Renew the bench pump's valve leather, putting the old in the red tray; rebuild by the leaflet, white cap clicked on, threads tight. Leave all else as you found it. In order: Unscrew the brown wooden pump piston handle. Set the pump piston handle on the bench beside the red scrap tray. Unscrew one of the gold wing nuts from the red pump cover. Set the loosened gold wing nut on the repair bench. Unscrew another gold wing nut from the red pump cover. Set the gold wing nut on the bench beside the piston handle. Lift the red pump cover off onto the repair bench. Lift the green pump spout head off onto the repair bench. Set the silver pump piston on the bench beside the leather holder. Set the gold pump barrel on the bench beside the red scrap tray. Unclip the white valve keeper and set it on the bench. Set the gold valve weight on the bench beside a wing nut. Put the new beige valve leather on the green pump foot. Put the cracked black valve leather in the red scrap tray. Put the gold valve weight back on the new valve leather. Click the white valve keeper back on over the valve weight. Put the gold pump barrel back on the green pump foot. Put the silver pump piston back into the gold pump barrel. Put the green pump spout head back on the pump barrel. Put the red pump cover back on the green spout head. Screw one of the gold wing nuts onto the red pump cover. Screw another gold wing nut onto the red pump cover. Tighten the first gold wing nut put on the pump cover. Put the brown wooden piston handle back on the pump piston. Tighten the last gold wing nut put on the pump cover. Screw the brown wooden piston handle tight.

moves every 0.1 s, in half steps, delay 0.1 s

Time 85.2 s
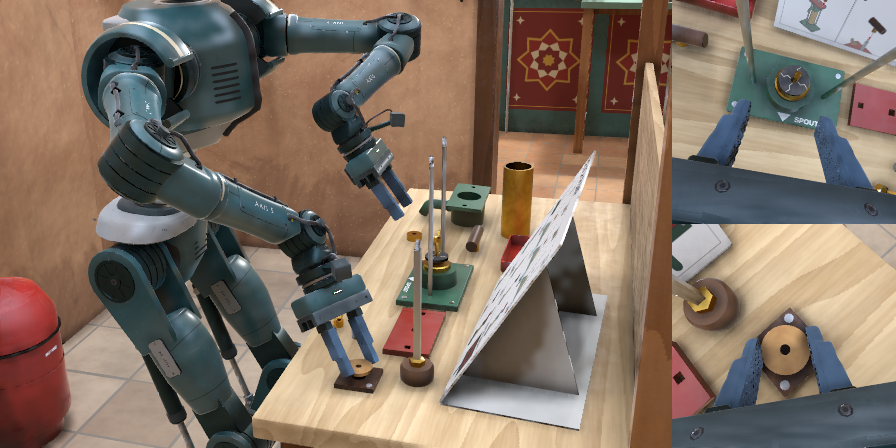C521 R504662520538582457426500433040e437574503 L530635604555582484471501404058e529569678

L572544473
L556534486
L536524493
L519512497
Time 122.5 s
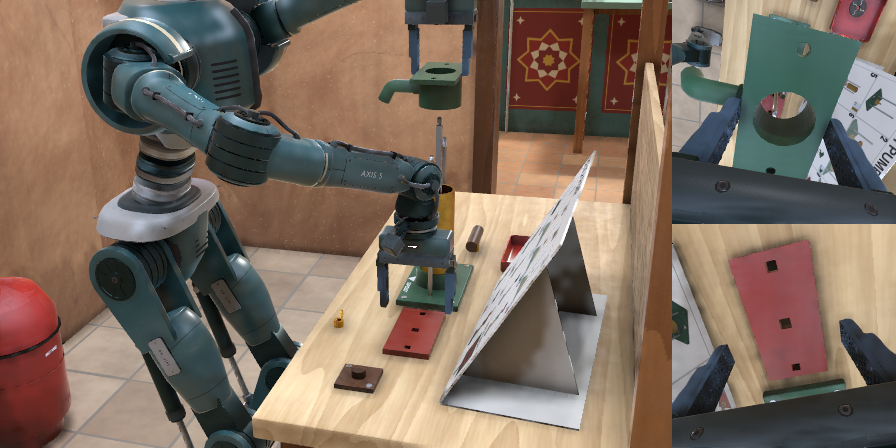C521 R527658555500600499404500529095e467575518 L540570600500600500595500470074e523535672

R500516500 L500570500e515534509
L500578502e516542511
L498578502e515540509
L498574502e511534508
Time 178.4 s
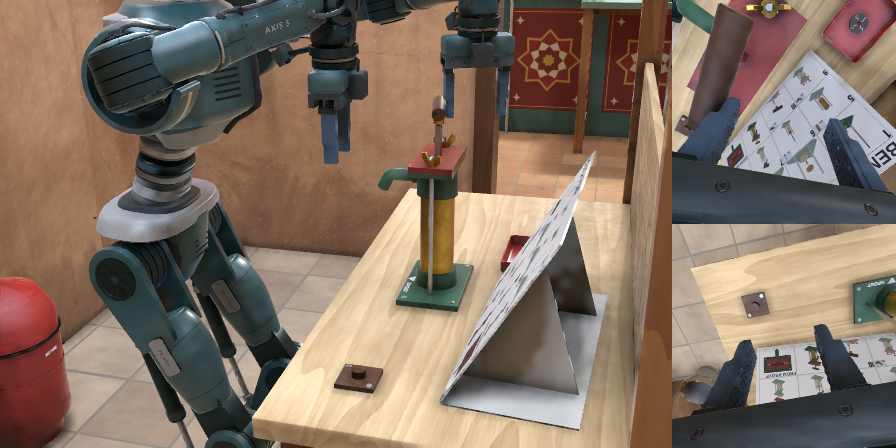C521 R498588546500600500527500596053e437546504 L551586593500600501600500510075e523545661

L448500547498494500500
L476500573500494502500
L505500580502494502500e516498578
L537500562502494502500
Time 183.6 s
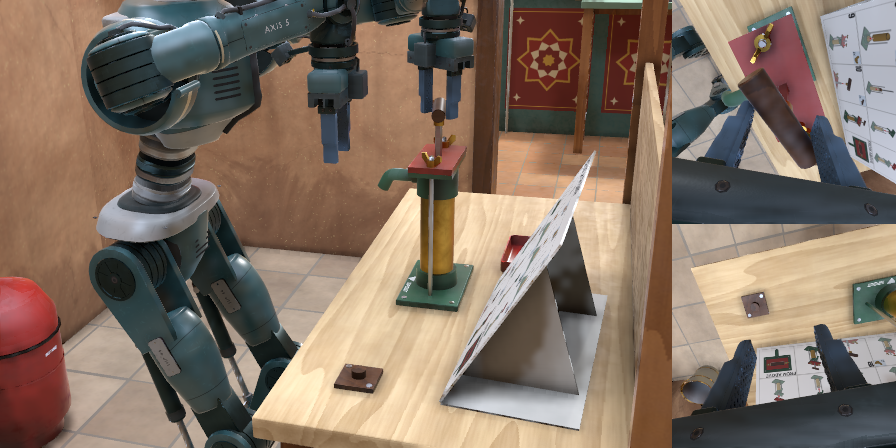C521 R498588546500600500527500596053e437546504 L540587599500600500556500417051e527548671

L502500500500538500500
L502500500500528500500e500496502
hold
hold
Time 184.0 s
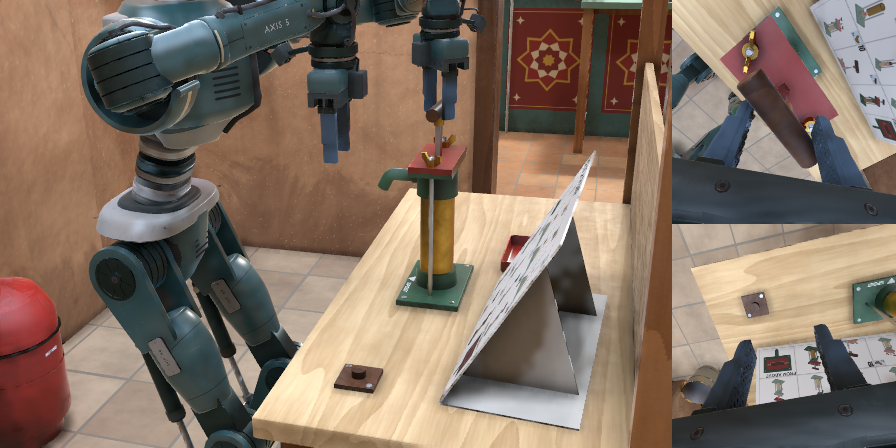C521 R498588546500600500527500596053e437546504 L540587599500600500537500407053e527549671

hold
L502486500500506500524
L502468502
L500440510498504500500e493462507
L497430526500498498500e490448521
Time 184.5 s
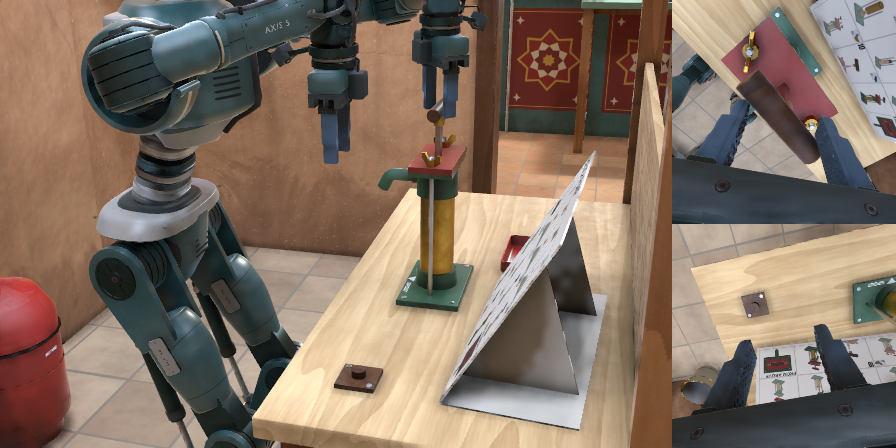C521 R498588546500600500527500596053e437546504 L541585599499600500535500407064e526547671

L496440562500490498500e492440562
L494460599500482500500e496454599
L493480623500476502500e497478622
L489494632500472502500e494500629
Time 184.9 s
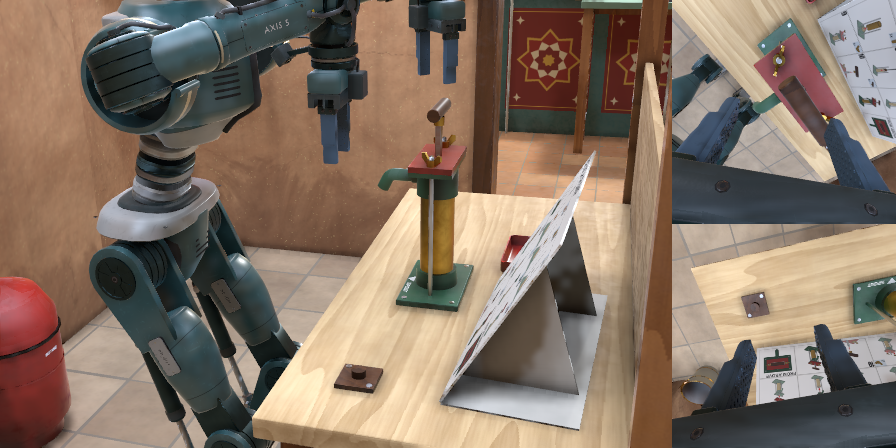C521 R498588546500600500527500596053e437547504 L540572614500600500543500410077e525536689

L489504634500470500500e488510630
L489510632502470500500e478518626
L491514633502472502500e469524622
L492518631502474502500e460528617
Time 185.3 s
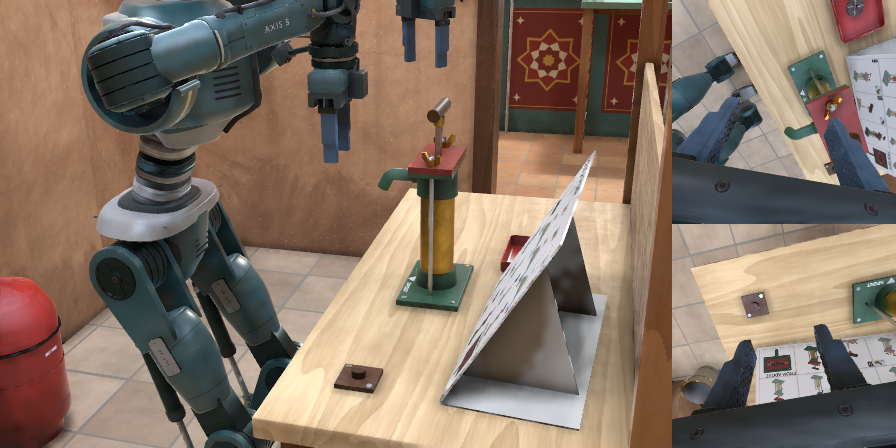C521 R498588546500600500527500596053e437546504 L537573642501600500561499421077e520539716

L492518617502478500500e456528602
L492516594502484500500e461526578
L496512566502490500500e470518553
L496508542
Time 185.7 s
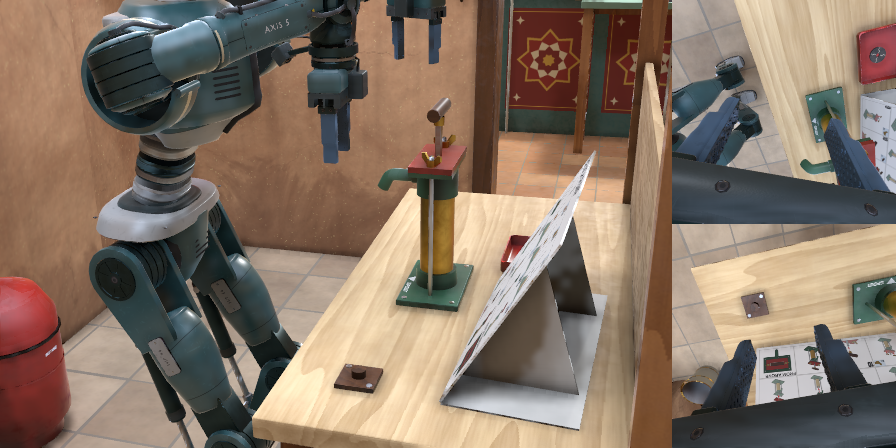C521 R498588546500600500527500596053e437546504 L536576662500600500570499429077e513543730

L499504518500498500500
hold
L500500500
hold
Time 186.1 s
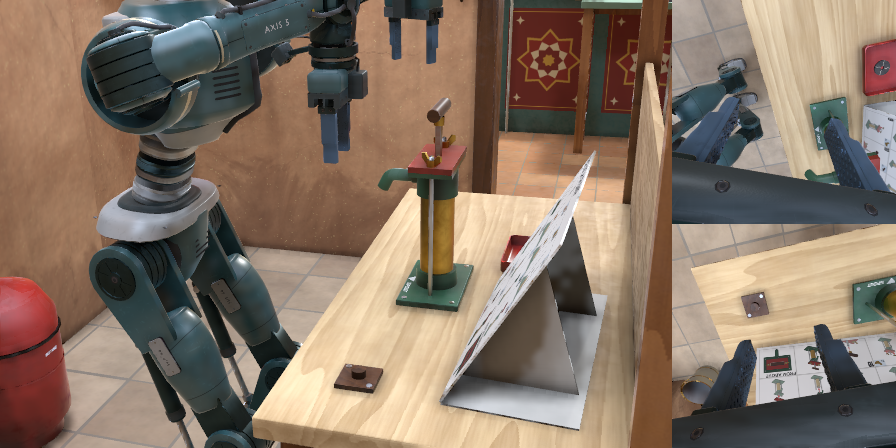C521 R498588546500600500527500596053e437546504 L535577667500600500572499431077e511545735

hold
hold
hold
hold
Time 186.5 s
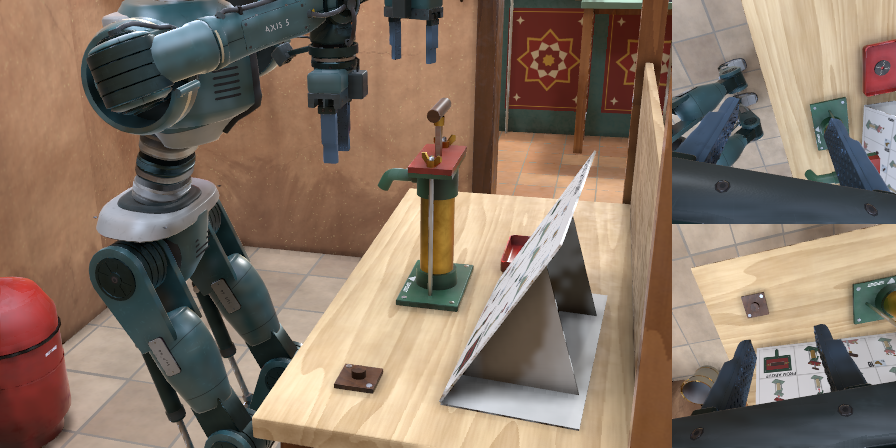C521 R498588546500600500527500596053e437546504 L535577668500600500572500431077e511545735

hold
hold
hold
hold
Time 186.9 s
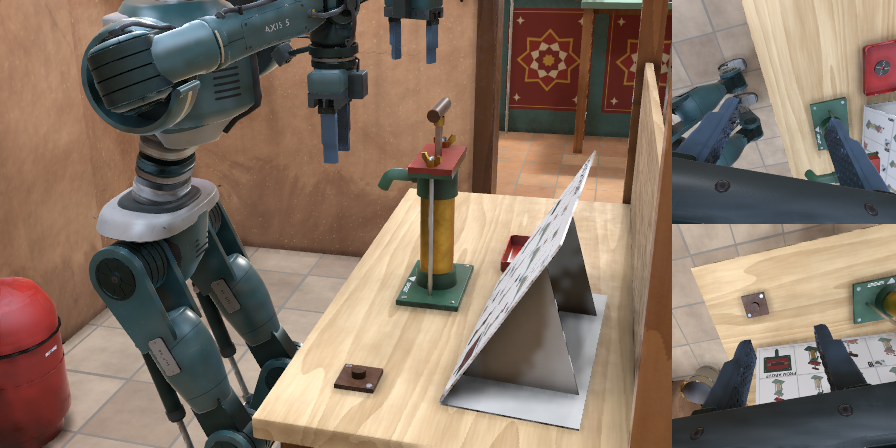C521 R498588546500600500527500596053e437546504 L535577668500600500572500431077e511545735

done
